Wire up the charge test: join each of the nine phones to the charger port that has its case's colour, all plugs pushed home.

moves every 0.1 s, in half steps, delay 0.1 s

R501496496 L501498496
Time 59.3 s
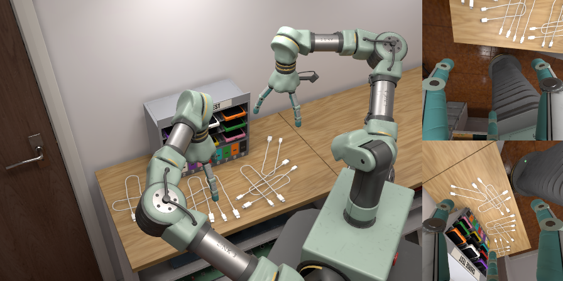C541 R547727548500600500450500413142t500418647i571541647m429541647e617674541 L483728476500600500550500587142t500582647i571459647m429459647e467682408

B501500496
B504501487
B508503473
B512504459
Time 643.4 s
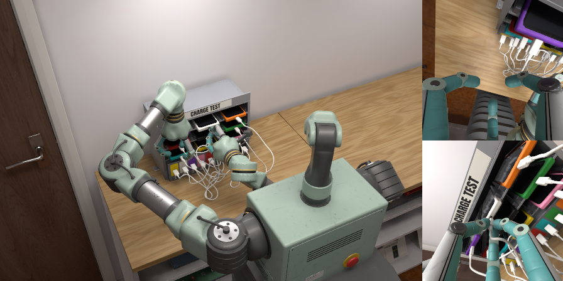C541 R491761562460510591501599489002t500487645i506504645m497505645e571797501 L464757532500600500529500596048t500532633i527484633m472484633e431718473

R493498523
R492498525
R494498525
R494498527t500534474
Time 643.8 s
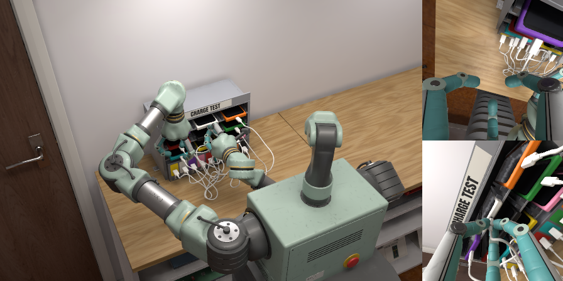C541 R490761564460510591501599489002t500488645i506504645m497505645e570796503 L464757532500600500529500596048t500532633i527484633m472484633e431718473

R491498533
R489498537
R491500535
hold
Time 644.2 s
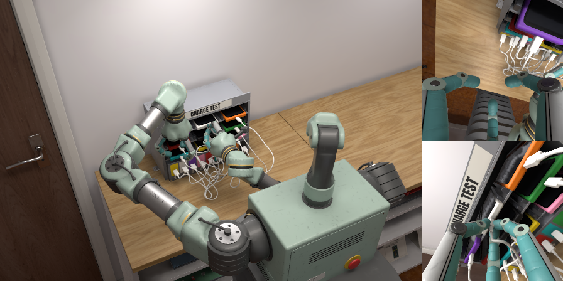C541 R489761566459510591500599489002t500489644i506505645m497506645e570794504 L464757531500600500529500596048t500532633i527484633m472484633e431718473

R497500522502500500500
R498500514504500501500t500532476
R501502508506500503500
R501502504506500503500
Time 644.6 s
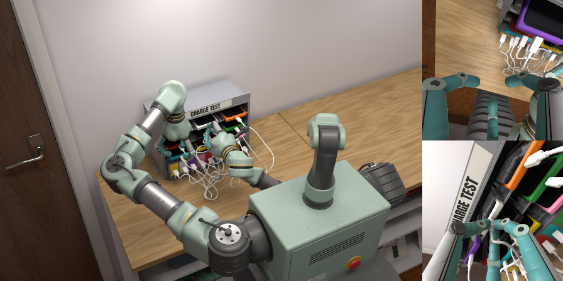C541 R489761566459509591500599490002t500489644i506506645m497506645e571794505 L464757531500600500529500596048t500532633i527484633m472484633e432718473

R501500504
R501500504
hold
hold
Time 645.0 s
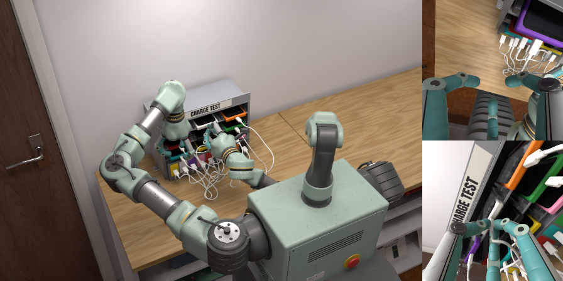C541 R489761566459507591499600492002t500489644i506505645m497506645e572795504 L464757532500600500529500596048t500532633i527484633m472484633e431718473

hold
R501498504t500526483i469481470m530479469 L503506482500492500500
Rt500510495i487492492m512492492 L503514462500482500500
R504498499t500499500i501500500m499500500 L504528428500464502500
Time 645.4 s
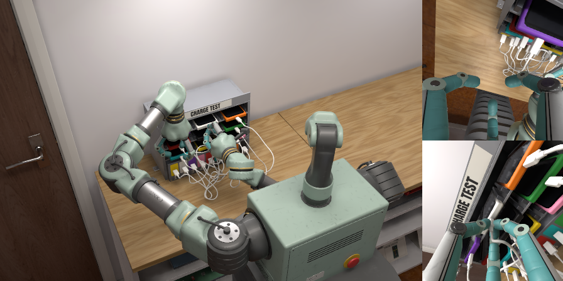C541 R489762566459507591499600492002t500488644i506505645m497506645e572795504 L464758531500600500527500596048t500532633i527484633m472484633e431718473

R507496493t500498500i501501500m499501500 L504538404498450500500
R513494482t500497500i502501500m498501500 L504540402498450500500
R519490466t500497499i502501499m497501499 L504532418498458500500
R523482451t500486501i512506500m484506501 L506518446498474500500
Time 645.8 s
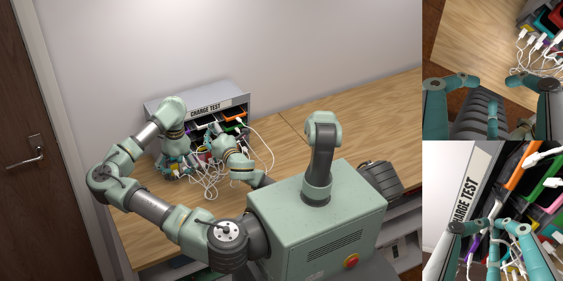C541 R490762565459507591499600492009t500485645i509507646m494508646e572796504 L464764518500600500503500600048t500532633i527484633m472484633e424719464

R529474441t500478501i520510500m473511500
R531462436498500500500t500472502i526513501m466515499
R534454432496500497500t500472501i527514501m471514500 L504498499500498500500
R535456424489500492500t500472500i526515500m475513500 L502498500
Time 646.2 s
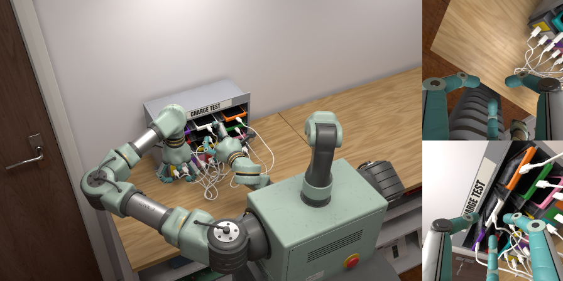C541 R494758556459507591499600492059t500460647i529517647m467519646e572798499 L464765513500600499495501600048t500532633i527484633m472484633e421719459

R538464419482496485500t500479500i521512500m482510501e451502450
R544478432478488483500t500490499e468500469
R551494455480476483500t500497500e501502492
R561512499486460486500e564508531
